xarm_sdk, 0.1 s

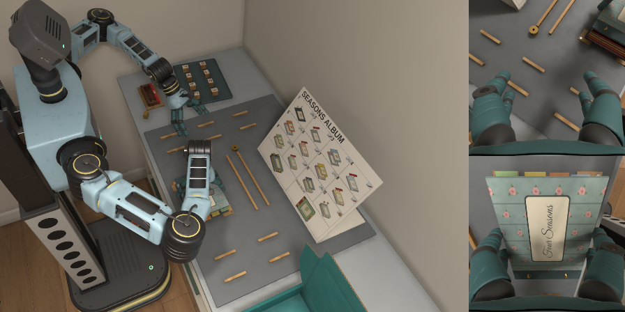R 370 -199 52, -1 1 -100, -100 -1 1, 112, tips 19 -71 128, 19 73 128, -19 73 128, -19 -71 128. L 445 64 100, 31 -47 -83, -84 -54 -1, 109, tips 19 63 131, 19 -63 131, -19 -62 131, -19 63 131. Base. Camera 141 -844 1132, 29 54 -79, 90 -43 4
right.set_servo_cartesian([369.8, -199.3, 52.0, 179.7, 0.5, -89.6])
right.set_gripper_position(850)
right.move_thumb(18.7, -71.4, 128.1)
right.move_index(18.6, 72.9, 127.5)
right.move_middle(-18.6, 72.8, 127.7)
right.move_ring(-18.6, -71.4, 127.7)
left.set_servo_cartesian([444.8, 63.7, 99.7, -179.0, -34.2, -58.1])
left.set_gripper_position(829)
left.move_thumb(18.8, 62.6, 130.8)
left.move_index(18.6, -62.6, 131.2)
left.move_middle(-18.6, -62.4, 131.4)
left.move_ring(-18.6, 62.5, 130.9)
base.move(0.0, 0.0, 0.0)

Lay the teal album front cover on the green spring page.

right.set_servo_cartesian([371.0, -198.5, 49.5, 179.7, 0.5, -89.6])
right.move_thumb(18.7, -67.0, 130.0)
right.move_index(18.6, 64.8, 131.1)
right.move_middle(-18.6, 65.5, 130.7)
right.move_ring(-18.6, -65.1, 130.4)
left.set_servo_cartesian([444.8, 63.8, 99.7, -178.9, -34.1, -58.1])
left.set_gripper_position(827)
left.move_thumb(18.8, 62.3, 131.2)
left.move_index(18.6, -62.2, 130.8)
left.move_middle(-18.6, -62.6, 131.2)
left.move_ring(-18.6, 63.3, 130.7)
